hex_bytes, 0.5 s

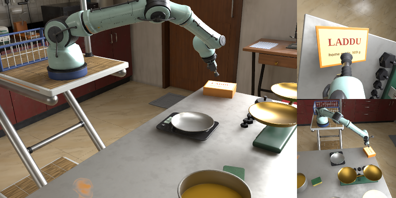R 335 510 1492, 42 90 15, 91 -39 -15, 40. Camera 1390, -1 39 92, 100 3 0

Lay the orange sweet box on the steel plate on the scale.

7B48189FBBF35EC824000
